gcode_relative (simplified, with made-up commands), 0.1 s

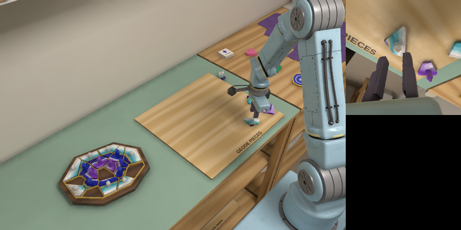R 414 -209 67, 0 1 -100, 82 -57 0, 24. Base. Camera -28 636 884, 53 -51 -68, -70 -72 0

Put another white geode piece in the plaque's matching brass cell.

G91 G1 X-0.3 Y0.4 Z-1.9 A-0.2 B0.1 C0.0 S24.0
